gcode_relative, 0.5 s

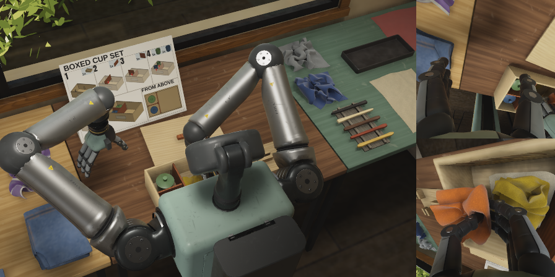R 358 -142 87, 1 -34 -94, -2 94 -34, 1, tips 0 -12 142, 23 6 145, 0 7 146, -23 6 145. L 482 199 196, 1 -1 -100, 23 -97 1, 126, tips 0 76 145, 23 -74 147, 0 -74 147, -23 -74 147. Base. Camera -525 382 1554, 55 -30 -78, -42 -91 5

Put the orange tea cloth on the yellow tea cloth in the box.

T1 G91 G1 X-0.2 Y31.3 Z-21.4 A0.6 B0.1 C0.0 S0.5
T1 M100 (index) 0.0 -1.0 -0.2
T1 M100 (middle) 0.0 -1.0 0.0
T1 M100 (ring) 0.0 -1.0 0.3
